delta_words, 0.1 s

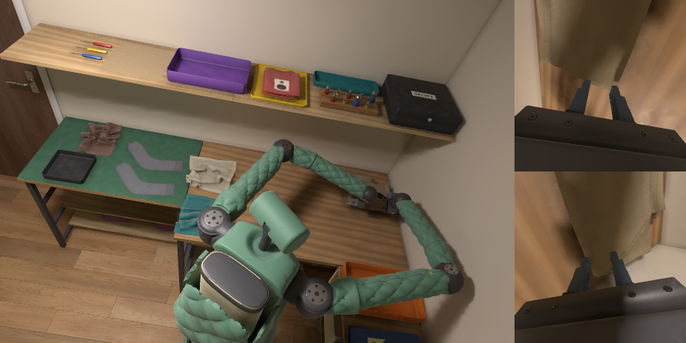R 958 1447 1179, 6 85 53, 9 -53 84, 34. L 780 1447 1203, 5 85 53, -8 53 -84, 34. Base. Camera 1547, 11 73 68, 99 -15 0

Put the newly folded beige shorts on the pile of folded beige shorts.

R left 6 up 20 away 7 tipnear 6 tipleft 1 L left 6 up 20 away 8 tipnear 6 tipleft 1 B500500500
